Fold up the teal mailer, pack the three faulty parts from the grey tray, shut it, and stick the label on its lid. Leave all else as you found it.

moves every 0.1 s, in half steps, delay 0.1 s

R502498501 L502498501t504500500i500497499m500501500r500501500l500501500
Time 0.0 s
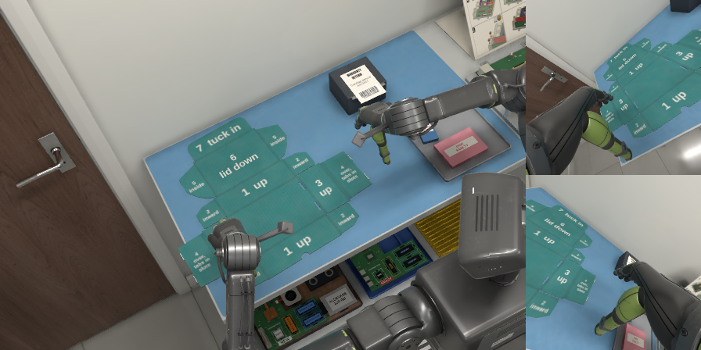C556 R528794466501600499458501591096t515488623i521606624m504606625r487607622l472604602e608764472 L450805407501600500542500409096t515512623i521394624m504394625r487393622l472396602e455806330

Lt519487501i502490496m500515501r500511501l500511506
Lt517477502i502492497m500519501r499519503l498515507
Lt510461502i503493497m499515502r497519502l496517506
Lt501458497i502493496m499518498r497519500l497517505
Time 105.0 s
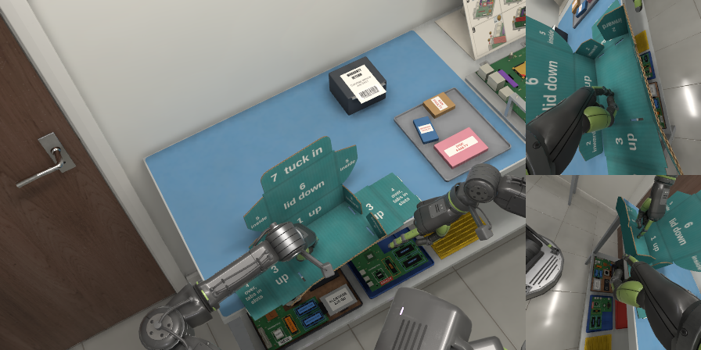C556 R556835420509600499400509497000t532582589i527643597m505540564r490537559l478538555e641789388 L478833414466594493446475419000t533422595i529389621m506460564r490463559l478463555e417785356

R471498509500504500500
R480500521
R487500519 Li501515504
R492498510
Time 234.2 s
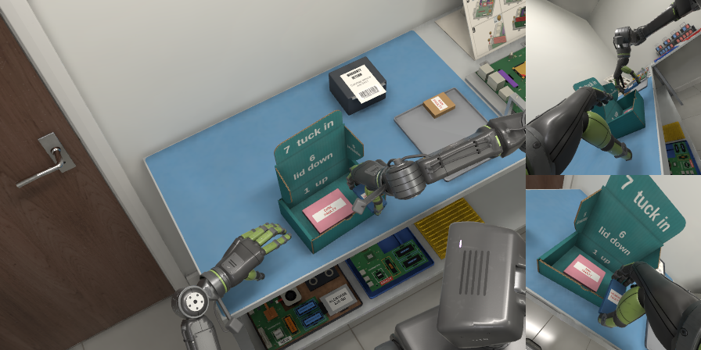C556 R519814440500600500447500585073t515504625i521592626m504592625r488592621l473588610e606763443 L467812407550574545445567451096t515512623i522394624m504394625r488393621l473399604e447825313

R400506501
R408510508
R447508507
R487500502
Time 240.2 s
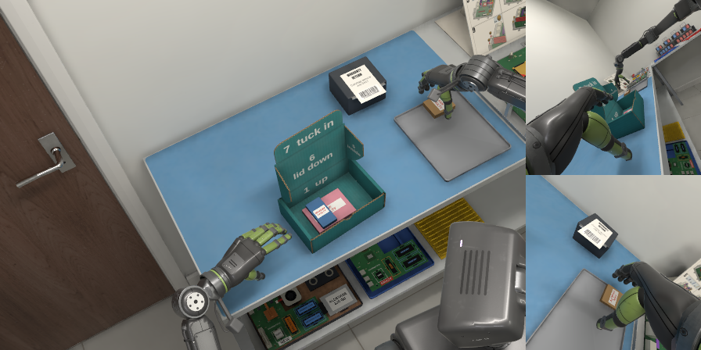C556 R574818512500600500455500589087t515496624i521598626m504598625r488598621l472596606e643773439 L467812407550574545445567451096t515512623i522394624m504394625r488393621l473399604e447825312

R517550548502504501500
R506554525
R501528509
R500502500
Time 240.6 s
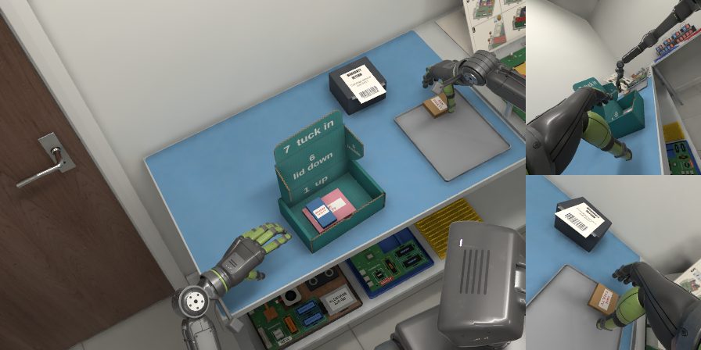C556 R577826522500600500457500590087t515496624i521598626m504598625r488598621l472596606e638778442 L467812407550574545445567451096t515512623i522394624m504394625r488393621l473399604e447826312

hold
hold
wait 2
R501500498
hold
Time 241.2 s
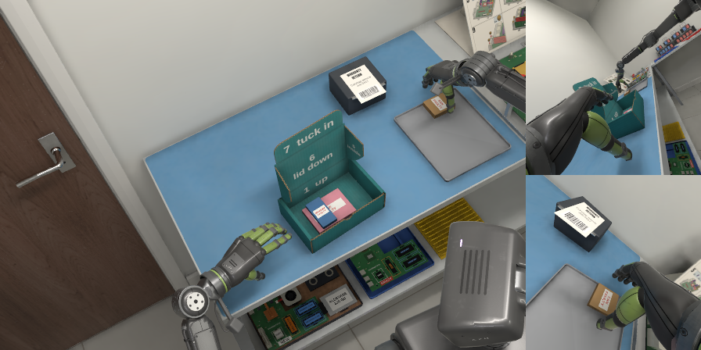C556 R577827522500600500457500590087t515496624i521598626m504598625r488598621l472596606e637778442 L468812407550574545445567451096t515512623i522394624m504394625r488393621l473399604e447825312

hold
hold
R501514498t500506500i500496500m500494501r500494500l500496502
R500530500
R500534500i500496500m500495500r500494500
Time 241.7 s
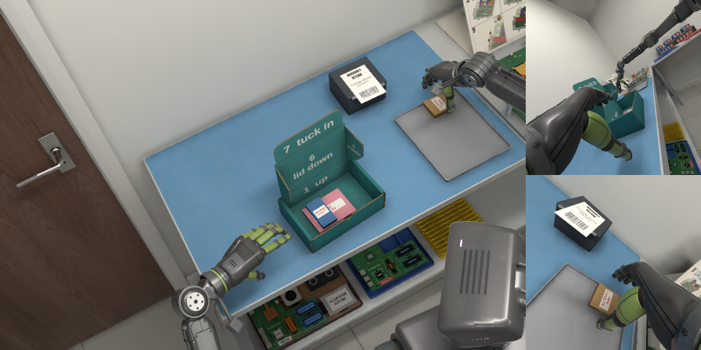C556 R577827522500600500457499590087t515496624i521598626m504598625r488598621l472596606e637779442 L468812407550574545445567451096t515512623i522394624m504394625r488393621l473399604e447825312

R501526498t500503500i500496500m500496500
R504516495t500504500i500499500m500499500
R505504491t500509500i500497500m500498500e507496498
R509500482t500502500i500499500m500499500e517492495
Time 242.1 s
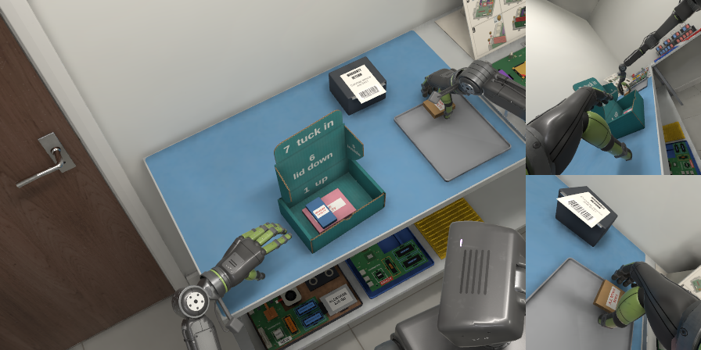C556 R577835522500600500457500590073t515503624i521592626m504591625r488591621l473592608e637782442 L467812407550574545445567451096t515512623i522394624m504394625r488393621l473399604e447826312

R513498475t500498500
R516498474
R513498475t500497500
R507506486
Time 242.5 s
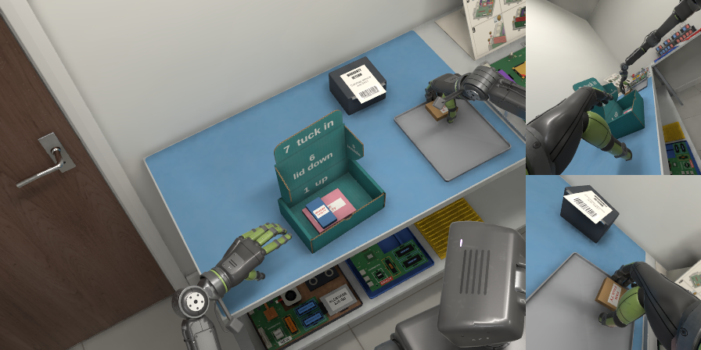C556 R579835517500600501457499590071t515505624i521591626m504590625r488591621l473591608e642780440 L468812407550574545445567451096t515512623i522394624m504394625r488393621l473399604e447825312

R503512497
R499510502
R499504502
hold
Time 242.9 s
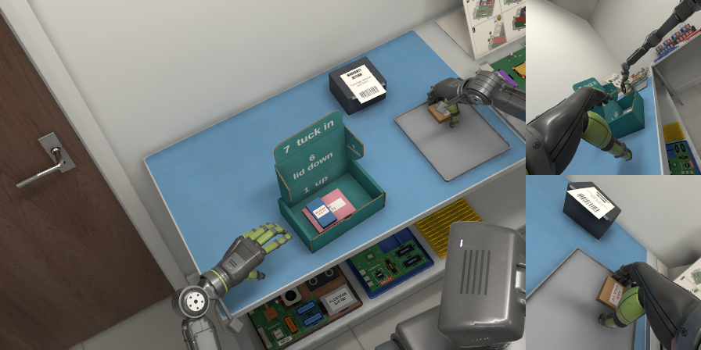C556 R580837516500600500457500590072t515504624i521591626m504590625r488591621l473591608e644781439 L468812407550574545445567451096t515512623i522394624m504394625r488393621l473399604e447825312

hold
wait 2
R500498500t500512500i500489500m500488500r500488500l500488501
hold
R499498502t500512500i500489500m500488500r500488500l500489500
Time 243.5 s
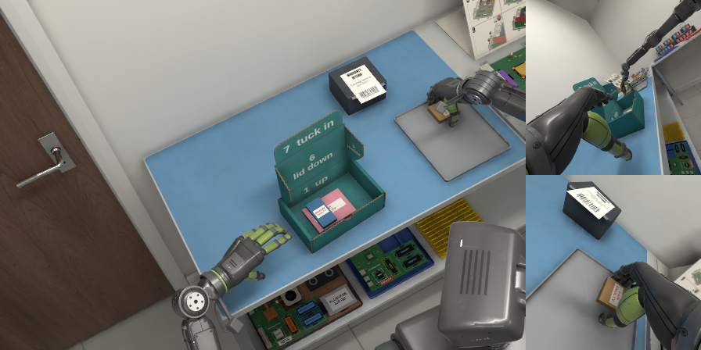C556 R579837516500600500457500590068t515505624i521588626m504588626r488589621l473588609e643781439 L468812407550574545445567451096t515512623i522394624m504394625r488393621l473399604e447825312

Rt500509500r500495500l500498499
R500498500t500499500i500499500m500499500r500494500l500497500
Rt501504499i500498499m500499499r500499500
Rt501509499i500496499m500498499
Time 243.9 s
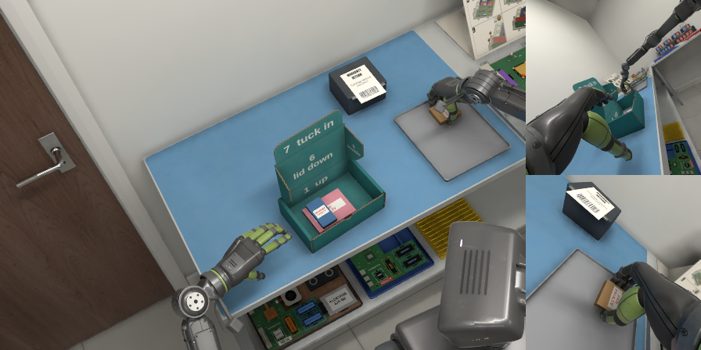C556 R579837516500600500457500590054t515510625i521579626m504579626r488577622l473577609e643781440 L468812407550574545445567451096t515512623i522394624m504394625r488393621l473399604e447825312

R503494499t500513499i500495499
R503474499m500497500r500499500
R501450498t500513499i500493499m500495499l500498500
R497430490
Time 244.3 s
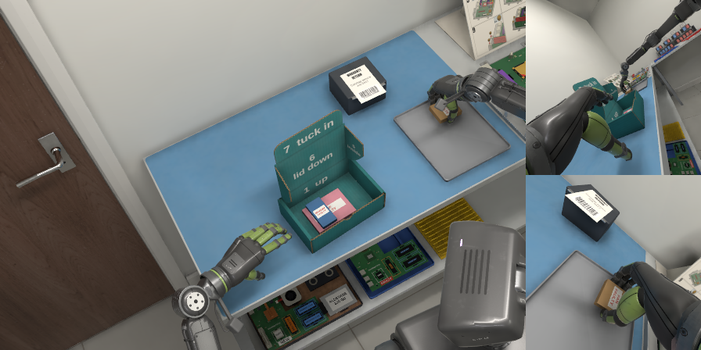C556 R579834517500600500457500590052t515512624i521579625m504579626r487579622l473576609e643781440 L468812407550574545445567451096t515512623i522394624m504394625r488393621l473399604e447825312

R489424477500498500500e506464496
R473442450t499512499
R456470425500498500500
R450484413500496500500
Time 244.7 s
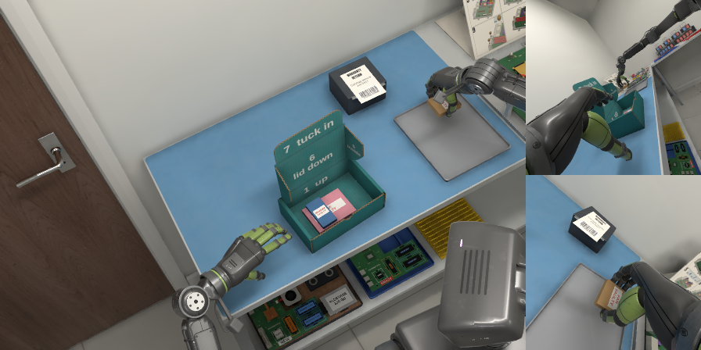C556 R576821511500600500456499590051t515512624i521579625m504578625r487578622l473574609e645774439 L468812407550574545445567451096t515512623i522394624m504394625r488393621l473399604e447826312

R451486411500496500500
R451486411498496499500
R448484412498496499500e490486503
R448484412500496500500e483480505
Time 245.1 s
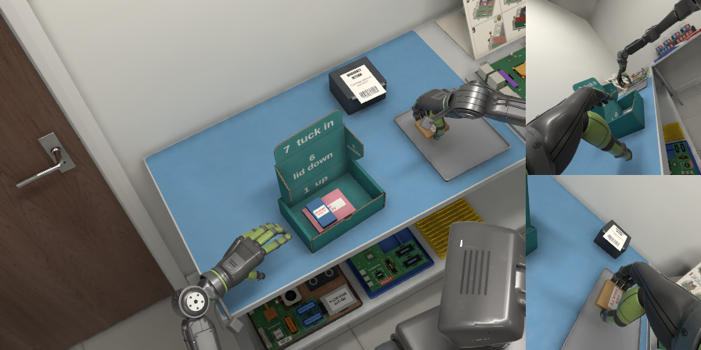C556 R564818489500600500453500588051t515512624i521578625m504578625r487578622l473574609e647773438 L468812407550574545445567451096t515512623i522394624m504394625r488393621l473399604e447825313

R451486411500496500500
R451486411
R448484412497496501500
R446488413497494501500
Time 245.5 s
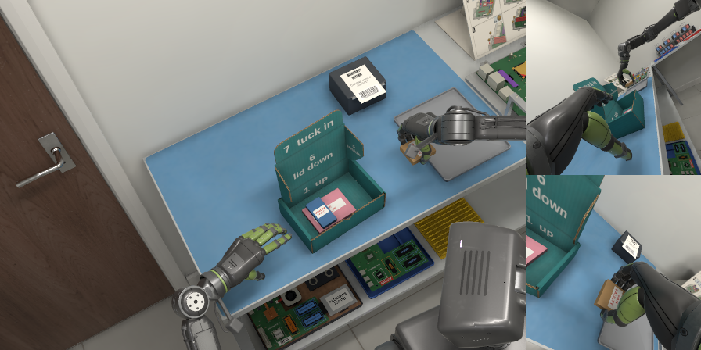C556 R552815470500600501451499587051t515512624i521578625m504578625r487578622l473574609e642769439 L467812407550574545445567451096t515512623i522394624m504394625r488393621l473399604e447826313

R445492415500494500500e447480513
R442496418500494500500e440478513
R437498421
R428498432498496499500
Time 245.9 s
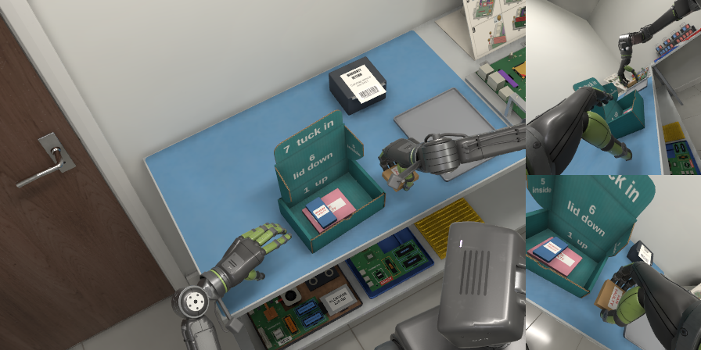C556 R539814452500600500448500585051t515512624i521578625m504578625r487578622l473574609e631765442 L467812407550574545445567451096t515512623i522394624m504394625r488393621l473399604e447825313

R419498448
R413500469
R412502492499500502500e410496496
R416508521
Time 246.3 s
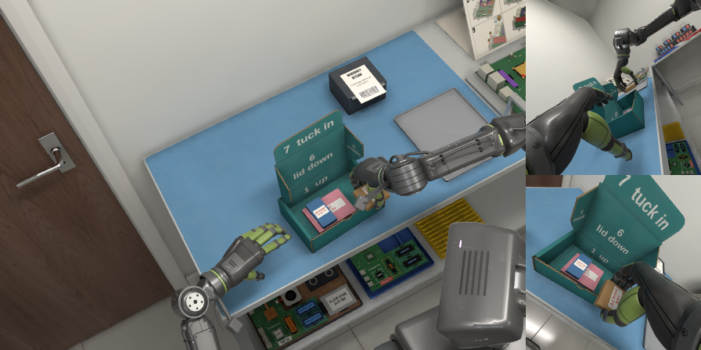C556 R520814443501600500447501584051t515512624i521578625m504578625r487578622l473574609e611764444 L467812407550574545445567451096t515512623i522394624m504394625r488393621l473399604e447825313

R428512542
R459508532
R489500513
hold
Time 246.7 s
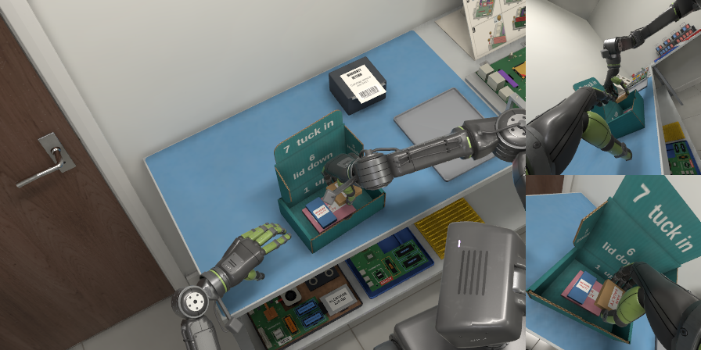C556 R507817449501600499447501585051t515512624i521578625m504578625r487578622l473574609e597765443 L467812407550574545445567451096t515512623i522394624m504394625r488393621l473399604e447825313

hold
hold
hold
hold
R504498501
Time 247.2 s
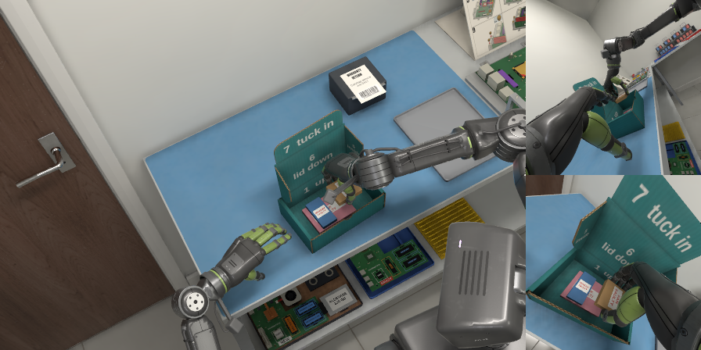C556 R507816449500600500446500584051t515512624i521578625m504578625r487578622l473574609e597766443 L467812407550574545445567451096t515512623i522394624m504394625r488393621l473399604e447825313

hold
hold
hold
R495524509502502501500
R490548518
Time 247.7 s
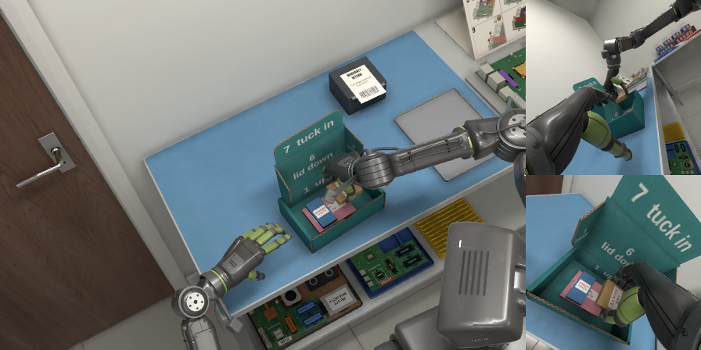C556 R507817449500600500446500584051t515512624i521578625m504578625r487578622l473574609e598766443 L467812407550574545445567451096t515512623i522394624m504394625r488393621l473399604e447825313

R493560514
R498560506500500500500e493528502
R502546501
R503528499
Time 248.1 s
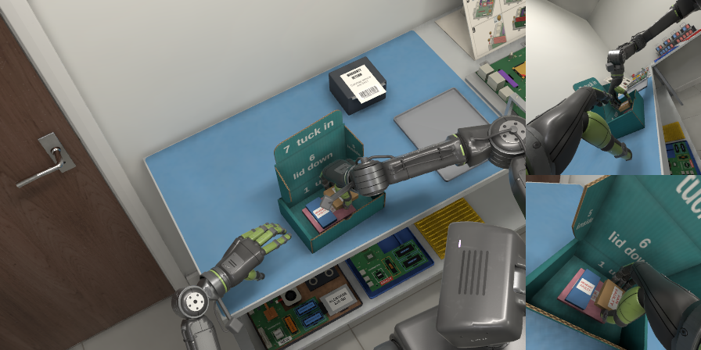C556 R506829452500600500447500585051t515512624i521578625m504578625r487578622l473574609e595772443 L467812407550574545445567451096t515512623i522394624m504394625r488393621l473399604e447826313

R503514497
hold
hold
hold
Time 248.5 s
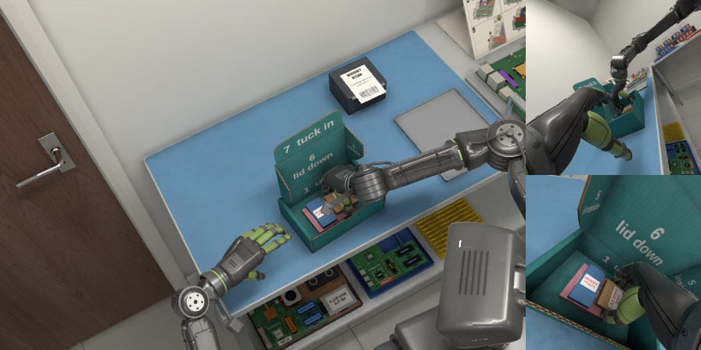C556 R506833452500600500447500585051t515512624i521578625m504578625r487578622l473574609e595775443 L467812407550574545445567451096t515512623i522394624m504394625r488393621l473399604e447825313

hold
hold
hold
R503496499
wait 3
Rt500506500i499497500m500498500 L522512533506506494500t500483501i499512501m500512500r500512500l500511505
R503494499t501500500i500499500m500499500r500499500 L542528568512512485500
R504474501t500498500i500502500m500502500r500502500l500502500 L551532584513514481500t500486500i500513500m500512500r500512500l500511504
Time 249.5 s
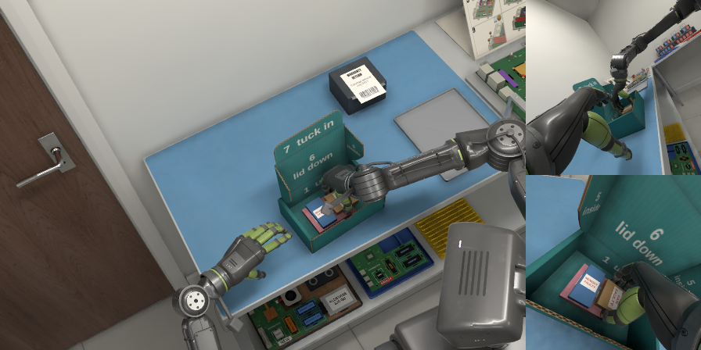C556 R506833452500600500447500585052t515512624i521578625m504578625r487578622l473574609e595774443 L469813410552572546445569453096t515508624i521397625m504397625r488396622l473402605e448827315

R504450499t500496500i500504500m500504500r500505500l500505500 L547528576512512483500t500488500i500511500m500512500r500512500l500512501
R508432488t500494500i500508500m500509500r500509500l500513500 L532516543510506491500t500485500i500512500m500512500r500512500l500512500
R516428478t500496500m500507500l500510500e512454496 L511504510t500486500i500512500m500512500r500512500l500510500
R531438466t500499500i500504500e522458497 L501498496500500500500t500489500i500512500m500512500r500512500l500511500
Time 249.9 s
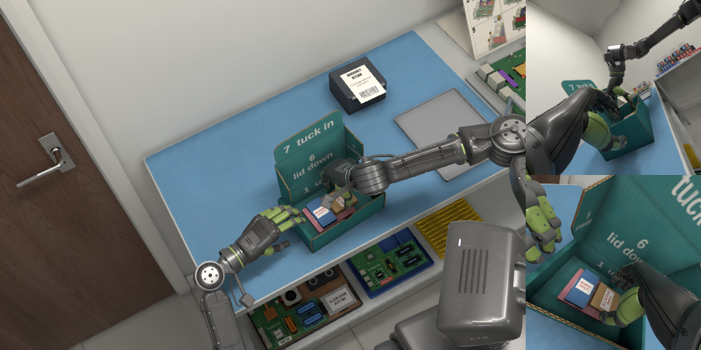C556 R506824452500600500447500585061t515507624i521583625m504583625r487583622l472581610e596770443 L479819425564562546450579464059t515488624i521415625m504414625r488414622l473419609e454835331

R544454458l500503500 Lt500491500i500512500m500512500r500512500l500511500
R556476454t500501500 Lt500492500i500512500m500512500r500512500l500504500
R561490458 Lt500499500i500502500m500501500r500507500
R541496474 Lt501484496i500509498m500505499r500506500l500502500
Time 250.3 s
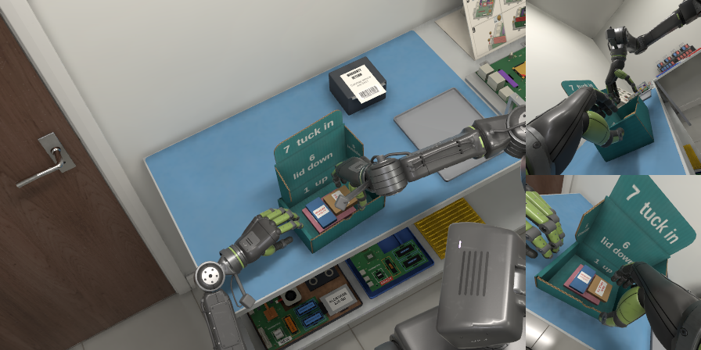C556 R515814443500600501447499585066t515506624i521587625m503587625r487587622l472589609e603763443 L479819425564562546450579464031t515475624i521430625m504429625r488428622l473431609e454836331

Lt500497500i500504500m500505500
Lm500505500
Lt500499500i500501500m500501500r500501500
Lt502481494i500510497m500505498
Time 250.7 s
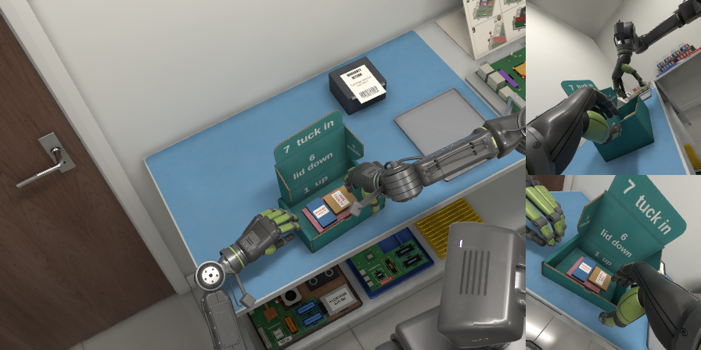C556 R520814440500600500447500585066t515506624i521587625m503587625r487587622l472589609e606763443 L479819425564562546450579464019t515469624i521436625m504434625r488434622l473433609e454836331

Lt500502501i500499500m500501500
Li500497501
R503500497 Lt499512503
hold
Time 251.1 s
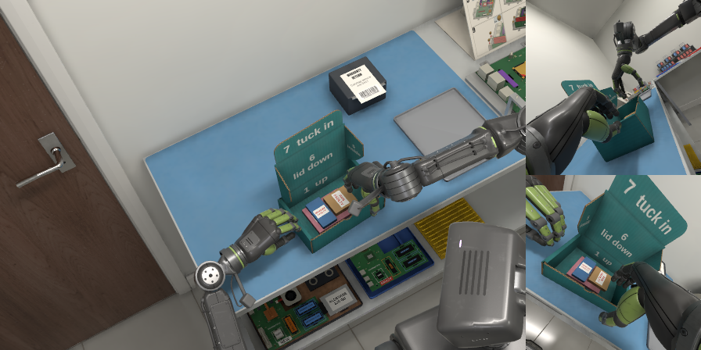C556 R520814440500600500447500585066t515506624i521587625m503587625r487587622l472589609e606763443 L479819425564562546450579464015t515467624i521437625m504436625r488435622l473433609e454836331

hold
hold
R504468495512494508500 L504510499
R505440491522488516500 L505522498
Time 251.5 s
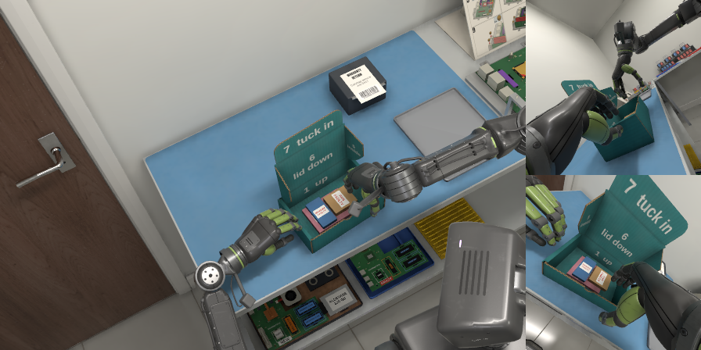C556 R520814440499600501447499585066t515506624i521587625m503587625r487587622l472589609e606763443 L479819425564562546450579464020t515471624i521436625m504435625r488435622l473433609e454836331

R507428487527486520500e530468494 L505524498
R507430487527486520500e530470494 L503518499
R506432489525486519500e530478494 L501516498
R503432492523486519500e528482493 L501518498
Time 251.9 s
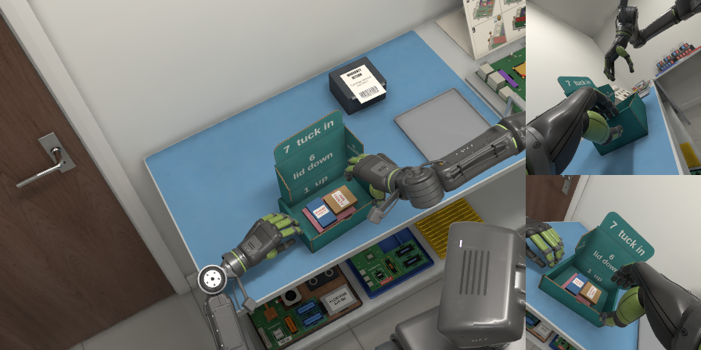C556 R520800438486597518441477577066t515506624i521587625m503587625r487587622l472589609e612757442 L479824425564561546450579464021t515471624i521436625m504435625r488435622l473433609e456837330

R490422505517490512500e512474489 L503510499
R474412519510496508500e493468489
R464408525e481466487
R465414526503500503500e477468486
